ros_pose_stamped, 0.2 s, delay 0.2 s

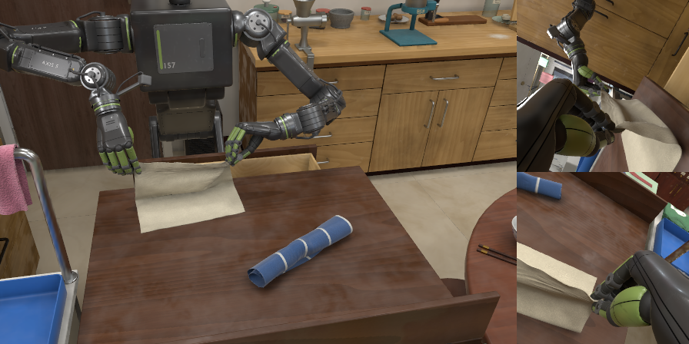R 468 -155 902, 2 20 -98, 100 5 3, 0, tips 15 43 125, 22 53 126, 4 46 125, -12 47 122, -28 49 109. L 450 80 890, 32 -63 -71, 32 77 -54, 0, tips 14 -40 125, 21 -52 126, 4 -45 125, -13 -47 122, -28 -49 110. Base. Camera 1435 -62 1496, -82 18 -54, 20 98 1
right_pose: {position: {x: 0.4682, y: -0.1552, z: 0.9018}, orientation: {x: -0.683, y: -0.723, z: -0.081, w: 0.060}}
right_gripper: {position: 0.0000}
right_thumb: {thumb_x: 0.0147, thumb_y: 0.0429, thumb_z: 0.1246}
right_index: {index_x: 0.0222, index_y: 0.0528, index_z: 0.1264}
right_middle: {middle_x: 0.0043, middle_y: 0.0462, middle_z: 0.1253}
right_ring: {ring_x: -0.0124, ring_y: 0.0468, ring_z: 0.1219}
right_little: {little_x: -0.0277, little_y: 0.0489, little_z: 0.1095}
left_pose: {position: {x: 0.4499, y: 0.0800, z: 0.8901}, orientation: {x: 0.102, y: 0.918, z: -0.320, w: 0.211}}
left_gripper: {position: 0.0000}
left_thumb: {thumb_x: 0.0141, thumb_y: -0.0400, thumb_z: 0.1251}
left_index: {index_x: 0.0215, index_y: -0.0521, index_z: 0.1262}
left_middle: {middle_x: 0.0045, middle_y: -0.0452, middle_z: 0.1247}
left_ring: {ring_x: -0.0128, ring_y: -0.0468, ring_z: 0.1216}
left_little: {little_x: -0.0278, little_y: -0.0491, little_z: 0.1096}
base: {forward: 0.0000, left: 0.0000, turn_left: 0.000}

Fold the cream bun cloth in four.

right_pose: {position: {x: 0.4948, y: -0.1536, z: 0.8885}, orientation: {x: -0.677, y: -0.730, z: -0.071, w: 0.064}}
right_thumb: {thumb_x: 0.0161, thumb_y: 0.0539, thumb_z: 0.1208}
right_index: {index_x: 0.0200, index_y: 0.0440, index_z: 0.1230}
right_middle: {middle_x: 0.0045, middle_y: 0.0437, middle_z: 0.1240}
right_ring: {ring_x: -0.0124, ring_y: 0.0467, ring_z: 0.1219}
right_little: {little_x: -0.0277, little_y: 0.0495, little_z: 0.1095}
left_pose: {position: {x: 0.4705, y: 0.0819, z: 0.8764}, orientation: {x: 0.092, y: 0.935, z: -0.283, w: 0.191}}
left_thumb: {thumb_x: 0.0163, thumb_y: -0.0533, thumb_z: 0.1206}
left_index: {index_x: 0.0203, index_y: -0.0428, index_z: 0.1233}
left_middle: {middle_x: 0.0041, middle_y: -0.0445, middle_z: 0.1243}
left_little: {little_x: -0.0277, little_y: -0.0491, little_z: 0.1096}
base: {forward: 0.0000, left: 0.0001, turn_left: 0.000}
